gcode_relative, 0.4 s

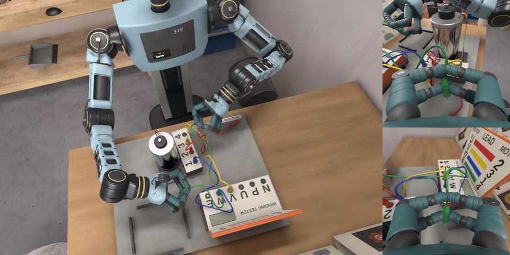R 639 -96 134, 22 84 -49, 97 -21 8, 0, tips 19 -5 109, 19 7 109, -19 10 106, -19 -11 107. L 442 -7 134, 28 -82 -49, -95 -29 -4, 0, tips 19 5 109, 19 -7 109, -19 -11 107, -19 10 107. Base. Camera 818 -99 848, -47 9 -88, 31 95 -7

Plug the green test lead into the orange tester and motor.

T1 G91 G1 X15.6 Y39.4 Z-0.2 A15.0 B-1.6 C-3.8 S0.0
T2 G91 G1 X-12.6 Y-36.1 Z0.5 A-14.4 B-3.5 C1.8 S0.0
